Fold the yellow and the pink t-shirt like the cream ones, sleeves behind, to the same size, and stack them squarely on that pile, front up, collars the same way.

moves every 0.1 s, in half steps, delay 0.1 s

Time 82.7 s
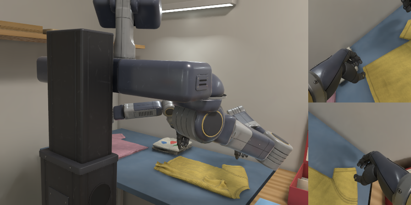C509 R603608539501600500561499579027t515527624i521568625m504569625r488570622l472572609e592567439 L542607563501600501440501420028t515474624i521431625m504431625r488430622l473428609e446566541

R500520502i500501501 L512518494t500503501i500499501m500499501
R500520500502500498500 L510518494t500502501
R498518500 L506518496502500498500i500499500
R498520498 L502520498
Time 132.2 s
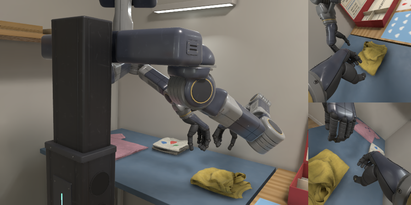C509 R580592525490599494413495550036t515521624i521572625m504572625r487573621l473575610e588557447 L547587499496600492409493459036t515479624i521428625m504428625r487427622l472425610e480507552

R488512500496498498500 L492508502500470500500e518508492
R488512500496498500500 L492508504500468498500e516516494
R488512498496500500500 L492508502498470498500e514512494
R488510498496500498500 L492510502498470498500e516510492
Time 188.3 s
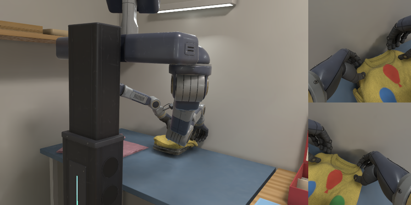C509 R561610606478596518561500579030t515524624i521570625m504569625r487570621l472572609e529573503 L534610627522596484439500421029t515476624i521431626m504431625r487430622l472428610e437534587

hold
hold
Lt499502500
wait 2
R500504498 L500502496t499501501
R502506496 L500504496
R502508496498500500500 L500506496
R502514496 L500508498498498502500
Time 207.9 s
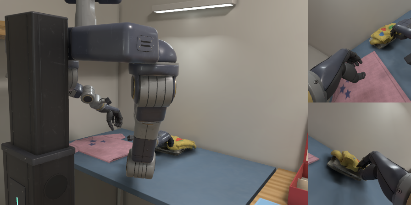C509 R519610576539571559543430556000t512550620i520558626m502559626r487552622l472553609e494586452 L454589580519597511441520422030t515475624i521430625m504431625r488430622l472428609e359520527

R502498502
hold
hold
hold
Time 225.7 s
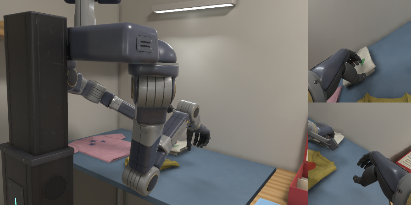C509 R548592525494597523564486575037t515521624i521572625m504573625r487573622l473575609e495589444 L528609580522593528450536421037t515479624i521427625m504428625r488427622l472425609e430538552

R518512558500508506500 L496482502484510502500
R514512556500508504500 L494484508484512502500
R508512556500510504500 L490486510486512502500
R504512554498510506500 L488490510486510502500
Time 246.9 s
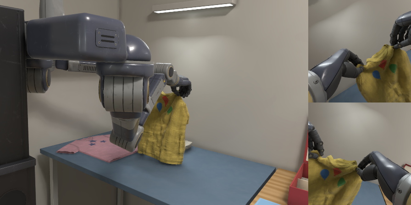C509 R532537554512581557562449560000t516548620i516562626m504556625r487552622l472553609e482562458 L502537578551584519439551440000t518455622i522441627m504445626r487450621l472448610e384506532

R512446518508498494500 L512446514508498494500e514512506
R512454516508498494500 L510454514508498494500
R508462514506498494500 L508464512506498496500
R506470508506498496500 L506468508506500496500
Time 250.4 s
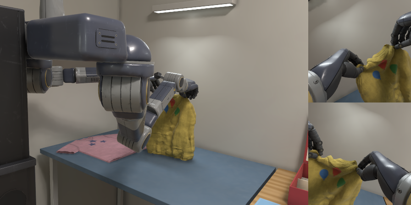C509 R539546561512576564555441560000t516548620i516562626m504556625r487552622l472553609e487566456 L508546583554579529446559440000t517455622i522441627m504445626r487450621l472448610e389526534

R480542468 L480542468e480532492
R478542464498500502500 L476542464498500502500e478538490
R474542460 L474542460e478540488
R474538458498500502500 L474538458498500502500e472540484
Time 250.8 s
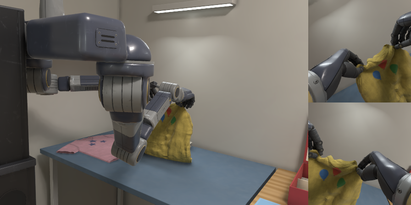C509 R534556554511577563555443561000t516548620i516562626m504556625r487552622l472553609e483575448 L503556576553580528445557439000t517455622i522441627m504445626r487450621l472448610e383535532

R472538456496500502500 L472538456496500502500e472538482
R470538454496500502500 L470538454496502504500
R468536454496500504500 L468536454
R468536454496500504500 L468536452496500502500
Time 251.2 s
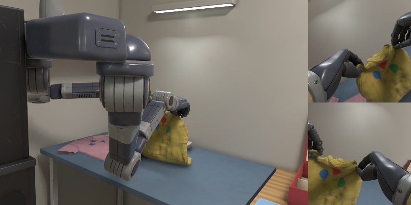C509 R527565544510579561556445562000t516548620i516562626m504556625r487552622l472553609e480582437 L496565566551582525444555438000t517455622i522441627m504445626r487450621l472448610e376543527

R468536454496500502500 L468536452496500504500
R470536454496500502500 L468536454496500504500
R470536454496500504500 L468536454496500504500e472526474
R470538456496500504500 L470538454496500504500e472524472
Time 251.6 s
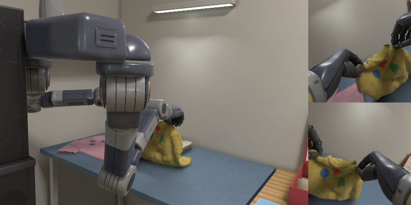C509 R520573534508581558557448564000t516548620i516562626m504556625r487552622l472553609e478589426 L488573556549584523443551436000t517455622i522441627m504445626r487450621l472448610e369551520

R472538458496500502500 L472538458496500502500e474526470
R472538458496500502500 L474538460496500502500
R472538458496498504500 L474538460496500504500
R474538460494498504500 L474538458496500504500
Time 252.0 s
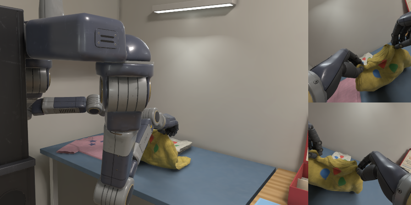C509 R514582525506583556558451565000t516548620i516562626m504556625r487552622l472553609e479593413 L482582547548585521442548434000t517455622i522441627m504445626r487450621l472448610e364558512

R474540460494500504500 L474538458494502504500
R472538460496500504500 L474538460494502504500
R472538460496500504500 L472540460496500504500
R474538460494500504500 L472538458494500504500
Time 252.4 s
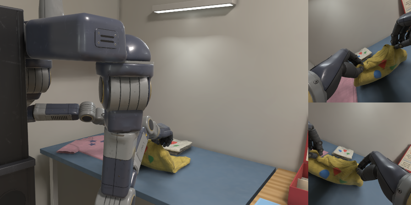C509 R508591516504585553559455567000t516548620i516562626m504556625r487552622l472553609e482595401 L476591538546587517441544433000t517455622i522441627m504445626r487450621l472448610e358563503

R474540458494500504500 L474536460494500506500e478506470
R474538458494500504500 L474538460494500506500e480504470
R472538460492500504500 L474538458494500504500e478504468
R472536460492500506500 L472536458492500504500e478502468
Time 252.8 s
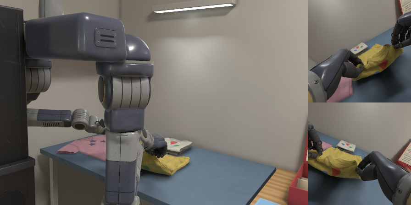C509 R502600507501588548561461569000t516548620i516562626m504556625r487552622l472553609e486595390 L470600529543589513439539431000t517455622i522441627m504445626r487450621l472448610e353565495

R472536460494500506500 L472536460492500506500
R474536460492500506500m500491496 L474536462492500506500
R474534462492500504500 L476534462492500506500e482488486
R476530464492500504500 L476530462492502506500e484478500
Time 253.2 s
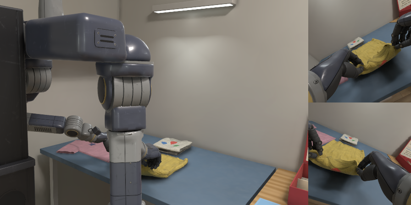C509 R496608498498590543562467571000t516548620i516562626m504556625r487552622l472553609e491593382 L464608521539592507438532428000t517456622i522441627m504445626r487450621l472448610e349565489

R478528466492500506500m501491496 L476528466492502506500e484476508
R478526470492498506500 L478526470492500506500e488478514
R480524472492500506500 L480522472492500506500e494476518
R484518474492500506500t503523487 L484518474494500506500e496478520
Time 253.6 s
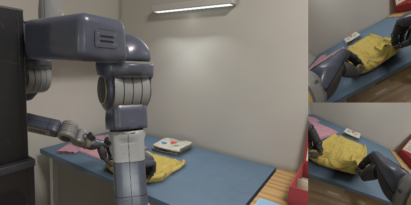C509 R491615492494592538563474573000t516548620i516562626m504556625r487552622l472553609e494592377 L459614514535594502437525427000t517456623i522441627m504445626r487450621l472448610e346560491

R488514478494500504500 L486516478494500506500e498486514
R490512484496500504500 L490512484e498492506
R492508490496500502500 L494508488496500502500e498496500
R496504494 L496502494498500502500e498498500
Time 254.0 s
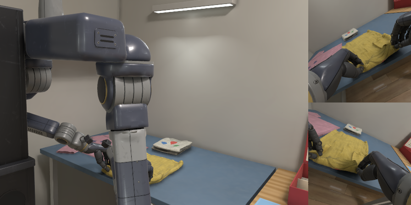C509 R488617488492594534564479574000t516548620i516562626m504556625r487552622l472553609e496591376 L457617510533594498436521426000t517456623i522441627m504445626r487450621l472448610e346557492

R498500496
hold
L500500498
Rt503522488i504477491
R498500496t502514493i504480493m501495497r500502500l500502500 L498500496t499494497i499509496m500502498r500498501l500498500
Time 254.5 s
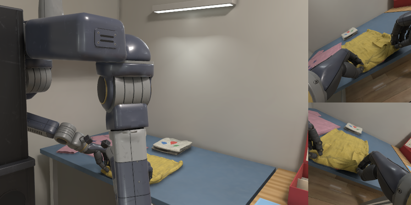C509 R488617488492594534564479574000t517548620i518562626m504555624r487552622l472553609e496591376 L456618510532595498436520426000t517456623i522441627m504445626r487450621l472448610e346558492

R498500494t499498501i502489497m500501500r500506500l500506500 L496498494498500502500t498503500i499504498m500499499r500493501l500495500
R496498492t496483504i499500499m500511502r500511500l500511500 L496498494496500504500t498513502i499496499m500492500r500490500l500486500
R496498492i500499499m499509503r500508500l499508500 L496498494498500504500t498510502i499498499m500495500l500492500
R498500494t497479503i501507499m500513502r500509500l500510500 L496498494498500504500t499515501i500490500m500490500r500492499l500490500
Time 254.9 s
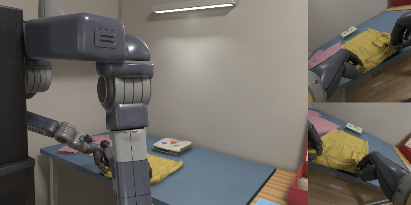C509 R488618487492594534564479574009t516536623i521560625m504560625r487561621l472562609e496591375 L455618509530595496435518426010t515465624i521440625m504440625r487441622l472438610e346556494

R498500494t499492501i500503500m500504501r500503500l500503500 L496498494498502504500t500506500i500497500m500497500r500495500l501496500
R496498492t500492500i500508500m500507500r500507500l501508500 L498498494498502504500t500508500i500492500m500492500r500490500l501492500
R496498492i500505500 L496498494498500504500m500495500l500494500
R496500494t500497500r500505500 L496500494498500504500i500496500
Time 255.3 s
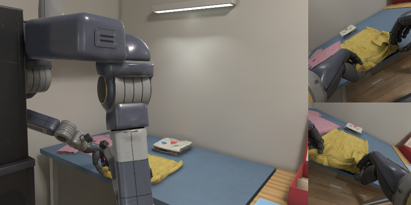C509 R487617486492594534564479574028t515525624i521568625m504568626r487568621l473570609e497590374 L455617508527596494434514426027t515474624i521432625m504432625r487432621l473430610e346555496

R496500494t500499500r500502500 L496500494498500504500
R496500492 L496498494498500504500
R496498492 L496498494498502504500
R494500490498500502500 L492500490498502504500
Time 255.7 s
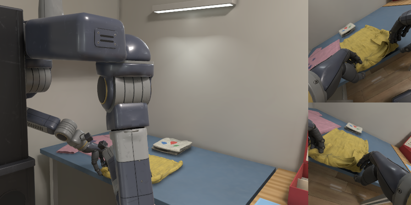C509 R486618485492594534564479574030t515524624i521569625m504569626r487570622l473572609e497590373 L454617507524597492434511426030t515476624i521431625m504431625r487430621l472429610e347553499

R492500486494498502500 L488500484496500504500
R488500478490498502500 L482500478496500506500
R484500474486500502500 L478500474494502508500
R484500476484500502500 L478500478494502510500
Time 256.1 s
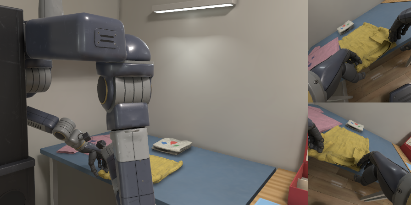C509 R483618480490596525564487576030t515524624i521569625m504569626r487570622l473572609e498590373 L449618502519598488432504426030t515476624i521431625m504430625r487430621l472429610e346550499

R486496478484498504500 L482496484494500508500
R492484480488498502500 L486480488496500504500
R498472484 L486464492e492464510
R500462486 L490460496502500502500
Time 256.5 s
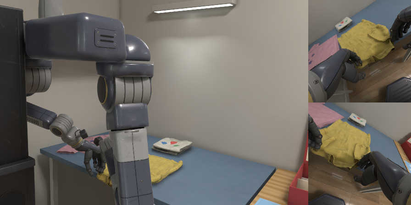C509 R482615476488598518563493577030t515524624i521569625m504569626r487570622l473572609e497591375 L446614500516598486432500426030t515476624i521431625m504430625r487430621l472429610e344545501

R502458488 L494460500
R506460496498500498500 L498464504504496500500
R510464502 L502466508506494500500
R514468506498498496500 L504468514506496502500
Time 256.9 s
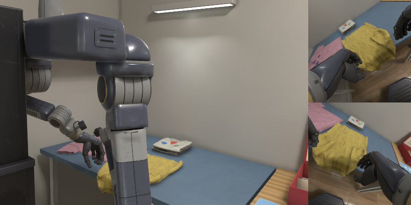C509 R483606475489598518563493577030t515524624i521569625m504569626r487570622l473572609e495592378 L445606502516598489434502425030t515476624i521431625m504430625r487430621l472429610e344541502

R520470512496498496500 L508470520506496502500
R524472518496498496500 L514472524506494502500
R526472522498498496500 L516474526506494500500
R528476524498498496500 L518478528506496500500
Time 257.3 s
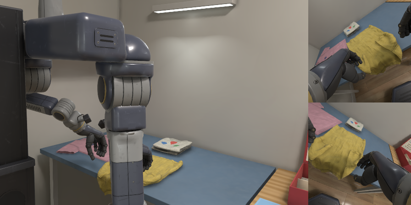C509 R488600479492599515562493578030t515524624i521569625m504569626r487570622l473572609e489594386 L448599507515599494437505422030t515476624i521431625m504430625r487430621l472429610e347540506

R526480524498500496500 L518482530506496502500
R522484520498500496500 L516486524506496502500
R516490512 L512490514504498500500
R508496504 L506494506
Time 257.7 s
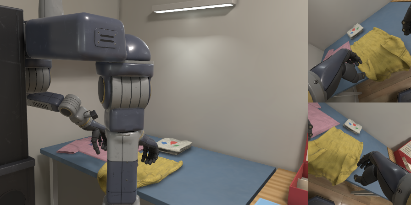C509 R493596484494599513561493579030t515524624i521569625m504569626r487570622l473572609e485595394 L451597513514599498439507421030t515476624i521431625m504430625r487430621l472429610e351541511

R502498500 L502496500
R500498498
hold
hold
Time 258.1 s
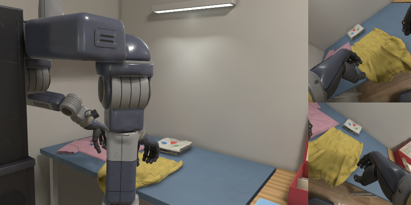C509 R493596484494599513561493579030t515524624i521569625m504569626r487570622l473572609e485595394 L451596514514599498439507421030t515476624i521431625m504430625r487430621l472429610e351541511

hold
L500500500
hold
hold
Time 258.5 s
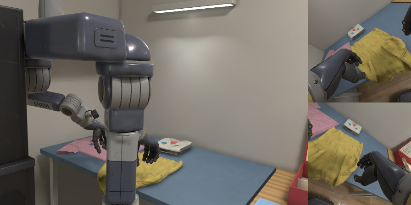C509 R493596484494599513561493579030t515524624i521569625m504569626r487570622l473572609e485595394 L452596514514599498439507421030t515476624i521431625m504430625r487430621l472429610e351541511

hold
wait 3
R508500510t500497500i500503500m500503500r500503500l500503500 L506498510t500503500i500497500m500497500r500497500l500496500e510492510
R516500526500498500500 L514498526500498500500e516490518
R526500544498498500500 L524500542500498502500e524492526
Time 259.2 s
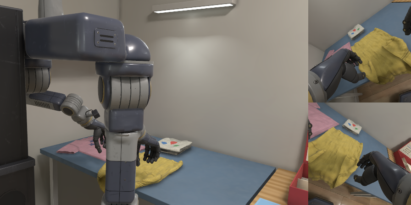C509 R495596487494599513561493579034t515522624i521571625m504571626r487572622l473574609e484595397 L453596517514599498439507421034t515478624i521429625m504428625r487428621l472426610e352539513

R534500556498498498500 L530502554502498502500e532492530
R538500564e472492568 L536502562502498502500e536488532
R540502568498498500500e474486574 L538502568500496502500e538488532
R540502570498496500500 L538502570e540488530
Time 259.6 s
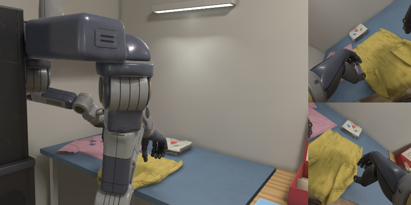C509 R503597502494599511559495580036t515521624i521572625m504572626r487573622l473575609e478593412 L460597531512599498441506420036t515478624i521428625m504428625r487427621l472425610e361537521

R544504570500496498500 L538502568502496502500e540492528
R542506566500498498500 L538504564502496502500e542496526
R540506562500498498500 L536506560e542498522
R538508558500498498500 L534508556502496502500e540494522
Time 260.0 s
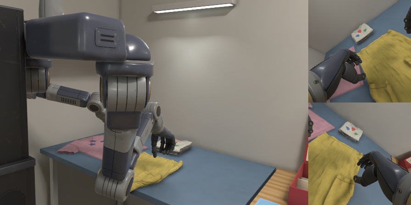C509 R512598518495599509557495582036t515521624i521572625m504572626r487573622l473575609e478588427 L469599547511599499442505418036t515478624i521428625m504428625r487427621l472425610e370535526

R536508556500498498500 L532508554
R534510552498498498500 L532510550502496502500
R534512548498498498500 L530512548
R532514546500498498500 L530512544500496502500
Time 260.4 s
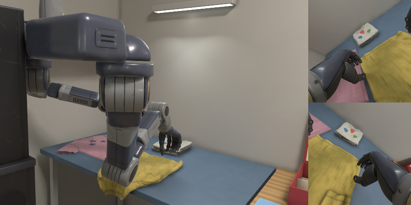C509 R520601530496600507556497583036t515521624i521572625m504572626r487573622l473575609e480582438 L476601559509600500445505417036t515478624i521428625m504428625r487427621l472425610e379535530

R530514542500496498500 L528514540e544502512
R528514538 L528514536502498502500e542502510
R528516536500498498500 L526516534502496502500e542506508
R526528532 L524528530e538514504
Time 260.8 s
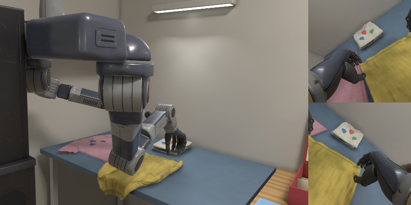C509 R526605540496600506554497584036t515521624i521572625m504572626r487573622l473575609e484577445 L482605568507600499447503415036t515478624i521428625m504428625r487427621l472425610e388536533

R524538528 L522538528e536524500
R520546522 L520546522e534526498
R516548516 L516548516e532526496
R510542510 L510540508e524522496
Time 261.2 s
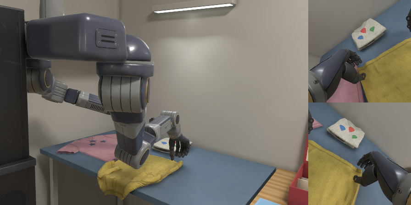C509 R531616546497600506553497585036t515521624i521572625m504572626r487573622l473575609e488574449 L487616574507600499447503415036t515478624i521428625m504428625r487427621l472425610e395541532

R506528504 L504526504
R502512500 L502512500
hold
hold
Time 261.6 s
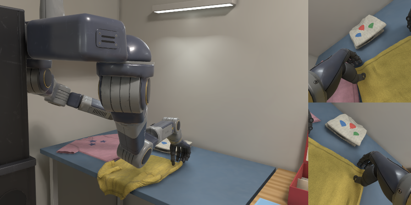C509 R532619547497600506553496584036t515521624i521572625m504572626r487573622l473575609e489574449 L487619575507600500447504415036t515478624i521428625m504428625r487427621l472425610e397543532

L500498498
hold
R500500498 L500500498
R500502498 L500502496
R500504496 L500504496
R500504496 L500504496
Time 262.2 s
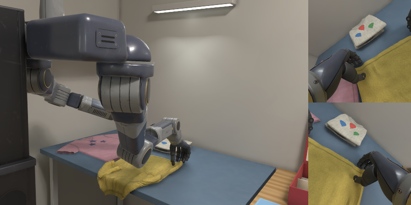C509 R532620547497600506553496584036t515521624i521572625m504572626r487573622l473575609e489574449 L487620575507600500447504415036t515478624i521428625m504428625r487427621l472425610e397544532

R500504498 L500504498
R500504498 L500506498
R500506498 L500508498
Rt501500500
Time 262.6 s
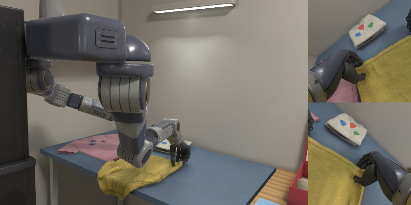C509 R532620547497600506554496584036t514521624i521572625m504572626r487573622l473575609e489574449 L487620575507600500447504415036t514478624i521428625m504428625r487427621l472425610e398544532

L500506498
Rm500499499r500497500l500497500 Lt501500500r500503500l500503500
R498508494t501506500i500498500m500498500r500494500l500494500 L498506496t501495500i500502500m500501500r500506500l500506500
R496508492t501503500i500497500m500497500r500497500l500498500 L496506494t501497500i500503500m500503500r500503500l501502500
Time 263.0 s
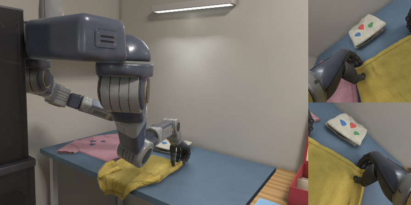C509 R532620547497600506554496584035t515521624i521572625m504571625r487570622l473572609e489574449 L487620575507600500447503415035t514478624i521428625m504428625r487430621l472428610e398544532

R496508492t501506500m500498500r500496500l500496500 L496506492t501494500m500502500r500503500l501503500
R496506492t502517496i500491498m500495498r500497500l500497500 L496506492t502483496i500508498m500505499r500503500l500503500
R496506492t503529490i499485496m500492497r500496500l500496500 L498506492t503471490i499515496m500508497l500504500
R496506492t503531488i499483495m500490497r500497500l500496500 L498506494t504469487i499517495m500510497r500503500l500504500
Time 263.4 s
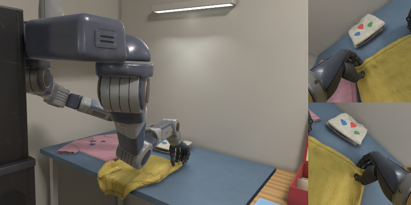C509 R531621545497600506554497584011t516538621i521562623m504566624r487566622l472568609e489575448 L486621573507600500447503415011t516461621i521437623m504433624r487434621l472431610e397545531

R496504492i499487496m500491498r500496500l500496500 L496500494t502479491i499513496m500509498r500504500l500504500
R496502490i500489497r500496500l500496500 L494500492i500511496r500504500l500504500
R496502490t502514494i500488497m501494499r500496500l500496500 L496502492t502487495i500512496m500505499r500504500l500504500
R496504492t502515494i500487496m501494499r500496500l500496500 L498504492i500514496m501505499r500504500l500504500
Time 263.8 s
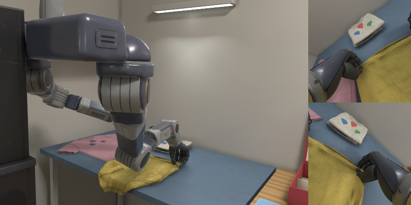C509 R530621544497600507553496584000t517545619i521560624m504560623r487561621l472563609e488576446 L486621573507600500447504415000t517452618i521439624m504439623r487438621l472436610e395545531

R496506492m500494499r500496500l500496500 L498506492r500504500
R496508492t501516493i499486495m500493498r500496500l500496500 L496506490t502486493i499516495m501507499l500503500
R496508492 L496508490t502485492m500507498r500503500
R496508490t502518491i499484494m500492497 L496508490t502483492i499517494l500502500
